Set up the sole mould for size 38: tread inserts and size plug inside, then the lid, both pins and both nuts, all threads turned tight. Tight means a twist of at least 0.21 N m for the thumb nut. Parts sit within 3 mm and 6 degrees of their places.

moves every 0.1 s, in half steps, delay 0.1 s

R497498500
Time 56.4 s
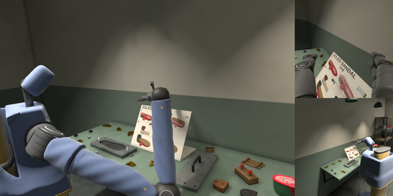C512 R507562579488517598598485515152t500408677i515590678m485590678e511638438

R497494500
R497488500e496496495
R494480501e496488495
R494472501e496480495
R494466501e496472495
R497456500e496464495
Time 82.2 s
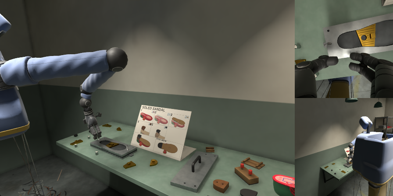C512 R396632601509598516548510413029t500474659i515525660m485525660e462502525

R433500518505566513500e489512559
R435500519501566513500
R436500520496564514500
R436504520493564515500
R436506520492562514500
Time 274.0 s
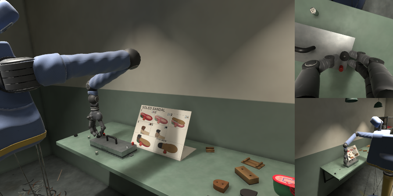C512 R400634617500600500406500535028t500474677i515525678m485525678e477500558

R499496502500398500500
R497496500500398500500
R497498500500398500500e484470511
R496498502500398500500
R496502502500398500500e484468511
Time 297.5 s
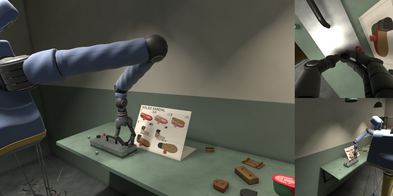C512 R458632566501600501596499529020t500478676i515522678m485520678e511491489

R498504499
R497506500
R496506499
R496506499
R497506500
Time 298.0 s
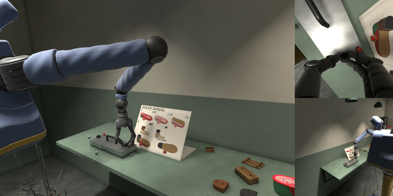C512 R458634565501600501596499529020t500478676i515522678m485520678e511493489

R497506500
hold
hold
R496500502499526502500t500513495i500489496m500488495e501500498
R496498502498556503500t500516494i500487496m500485494
R496498502499580502500t500517494
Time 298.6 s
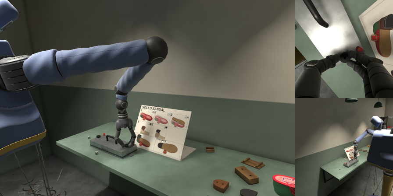C512 R458635565500600501599499517019t500479676i515521678m485519678e511493490

R496498502500594500500t500517493i500487495m500485494
R496498502500602500500t500517493e502516494
R498498503500604500500
R498498503500602500500
R499498502500602500500
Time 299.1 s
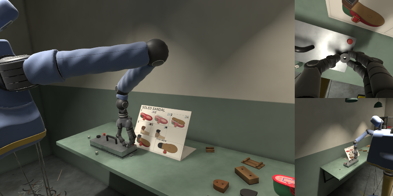C512 R458635566500600500577500437018t500479676i515521677m485519678e512497488

R499498502500602500500e502516491
R497498500501602498500
R497498500500602497500
R498498499500602500500
R498498499500602500500e502518487
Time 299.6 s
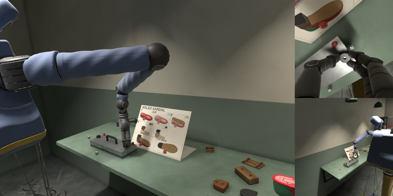C512 R459635566500600500497500400018t500479676i515521677m485519678e512502486

R498498499500602500500
R498498499498602499500t500518493i500486496m500485494
R497498498500602500500e500516493
R497498498500602500500
R497498498500602500500
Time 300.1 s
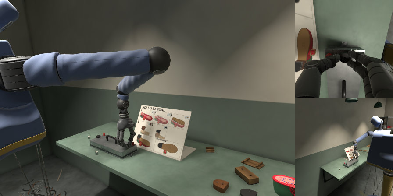C512 R460635566500600500419500441018t500479676i515520678m485519677e513505484

R497498498498602499500e503514492
R497498498498600499500
R495498496501602498500t500517493i500488496m500486495
R495498496501602498500e500516490
R495498496500602500500
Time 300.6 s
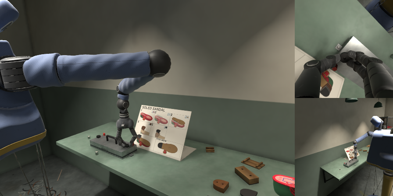C512 R460635566500600500404500528018t500479676i515520678m485519677e513509482

R494498498500602500500
R494498498500602500500e499512494
R494498498500602500500
R494498498500602500500
R494498498500602500500e499514494
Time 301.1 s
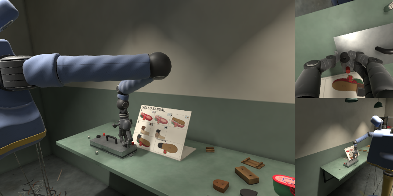C512 R459635565500600500464500593018t500479676i515520678m485519677e513512480

R493498500500602500500
R493498500498602499500
R493498500498598499500
R494498501500584500500e499510494
R494498501500564500500
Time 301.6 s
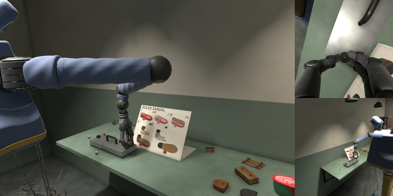C512 R459635565500600500550500587018t500479676i515520678m485519678e513515480

R494498501500536500500
hold
hold
R496496499500496500500t500515494i500489496m500488495
R494494501500490500500t500507498i500495499m500494499
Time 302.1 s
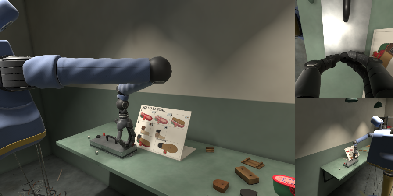C512 R459635565500600500568500573018t500479676i515520678m485519678e513515479

R496490502500468500500t500499500i500501500m500501500
R496484502500446500500t500498500i500502500m500502500e501470506
R497484500500430500500t500497500i500503500m500503500e501454508
R497486500500424500500m500502499e500462507
R497494498500422500500
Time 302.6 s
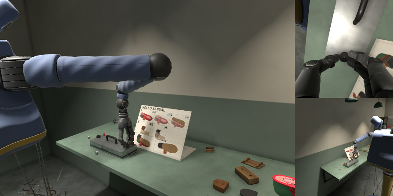C512 R459633565500600500534500594024t500476677i515523678m485522678e513508482

R498494499500416500500e501486498
R501498498500406500500m500502500
R502496501500400500500t500499500
R500498500500398500500i500501500e500490500
R497496500500398500500
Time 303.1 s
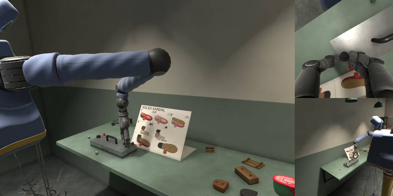C512 R459633565500600500455500589027t500474677i515524678m485524677e513505482

R497496500500400500500e498486506
R497498500500400500500
R499498502500400500500
R499496502500402500500
R497496500500404500500
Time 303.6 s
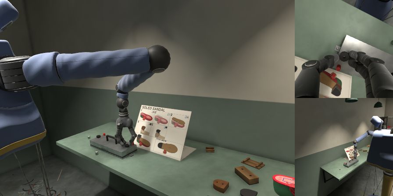C512 R459633566500600500402500520028t500474677i515525678m485524677e513503484

R496496502500404500500
R496498502500402500500
R496498502500400500500
R496498499500398500500e498486506
R496496499500398500500
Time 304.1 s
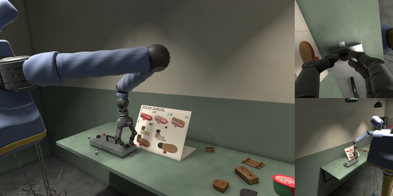C512 R459633566500600500422500437028t500474677i515525678m485524677e512501485

R497496500500398500500
R497498500500398500500e500490500
R496498502500398500500
R494496501500400500500
R494496498500400500500e499488502
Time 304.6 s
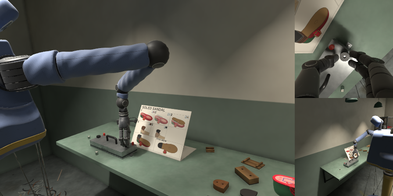C512 R459633566500600500503500400028t500474677i515525678m485524678e512497487

R496496499500398500500
R496496499500398500500e497482508
R497498498499398502500
R497498498499398502500
R497500498500398500500e500486500
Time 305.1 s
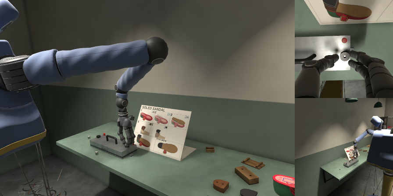C512 R459633566500600500581500441028t500474677i515525678m485524678e511493489

R496500499502400501500
R497502498500404500500
R498508499500416500500e501510498
R498510499500434500500e501514498
R497506498500464500500
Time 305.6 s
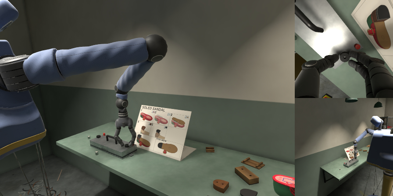C512 R459635566500600500598500520028t500474677i515525678m485524678e511492490

R496500499500488500500
hold
hold
R497498500500502500500t500505500i500495500m500496501
hold
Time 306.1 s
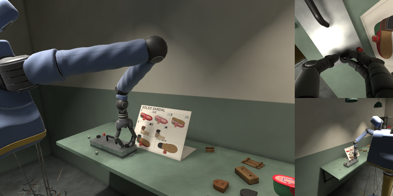C512 R458635566500600500596500529027t500475677i515524678m485524678e511492491

R497498500500504500500t500505500i500495500
R496496499500508500500t500503499i500498499m500497499
R497498500500528500500t500510496i500493497m500492497
R497498500500550500500t500515494i500489496m500488495
R497496500501574498500t500513495i500491497m500489496
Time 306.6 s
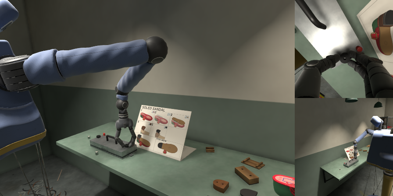C512 R458636566499600500599501510019t500479676i515520678m485522678e511494490

R497496500501592498500t500514495i500489497m500488496e503516490
R497496500500600500500t500516494i500488496m500486496
R497496500500602500500t500518493i500486495m500485495
R498496499498602499500e504520488
R498496499498602499500t500517493
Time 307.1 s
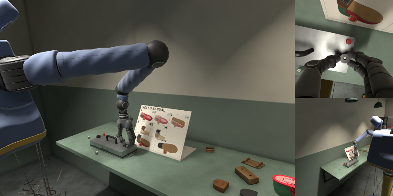C512 R459636566500600500572500431018t500480676i515520678m485521678e512498488

R498496499498602499500t500516493i500487495m500486495e503516490
R498496499501602498500e502510491
R497496498501602498500t500515494i500488496m500487496
R497496498500602500500i500489496
R497496498500602500500
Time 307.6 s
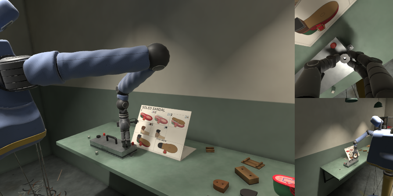C512 R459636566500600500489500401018t500479676i515519678m485520678e512502486

R497496498498602499500m500488496
R496496499498602499500
R496496499500602500500
R494496498500602500500e502506494
R495496496500602500500
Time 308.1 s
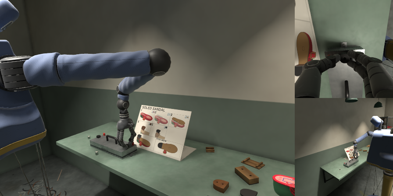C512 R460636566500600500414500449018t500479676i515519677m485520678e513506483

R494496498498602499500
R494496498498602499500
R496496499500602500500e500508493
R496496499501602498500i500491497m500489496
R494496498501602498500
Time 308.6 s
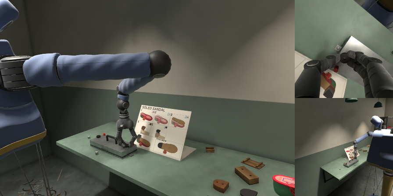C512 R460636565500600500407500536018t500479676i515519677m485520678e513509482

R494496501500602500500e500514493
R494496501500602500500
R494496501500602500500
R494496501500602500500e499512494
R494496501500602500500
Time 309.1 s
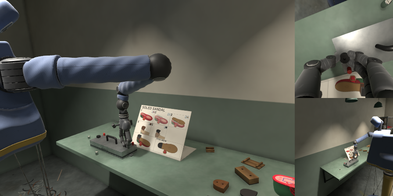C512 R459636565500600500472500596019t500479676i515519678m485520678e513512481

R494496501500602500500
R494496501500602500500e499512494
R494496501498598499500
R494496501500586497500
R496496502501566498500
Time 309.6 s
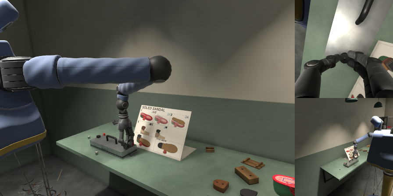C512 R459636565500600499556500583018t500479676i515519678m485520678e513515481

R497496500500536500500
hold
Rt500512496i500493498m500491497
Rt500510496i500494498m500492497
Rt500507498i500496499m500495498
R497494500500498500500t500502500i500499500m500499500
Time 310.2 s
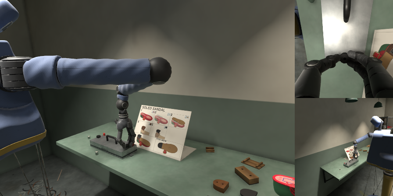C512 R459636565500600500568500573019t500478676i515520678m485521678e513516480

R497492500500488500500t500499500i500501500m500501500
R498488499500464500500t500498500i500502500m500502500e501490496
R498484499500442500500t500497499i500503499m500503499e502458504
R497486500500430500500e501454508
R497490500500426500500m500502500
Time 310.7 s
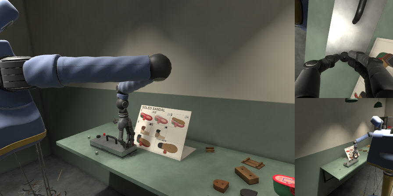C512 R459634565500600500538500593026t500475676i515523678m485524678e513509482

R498494499500422500500i500502500e502482497
R500496497502414501500
R498496499500406500500
R498498499500400500500e500492500
R499498502500398500500
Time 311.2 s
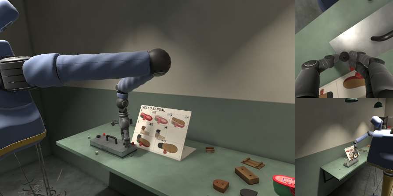C512 R459633565500600500460500592028t500474676i515524678m485525678e513506482

R499496502500398500500e500488500
R497496500500398500500
R497496500500400500500e498486506
R499496502499402502500
R498496503500404500500
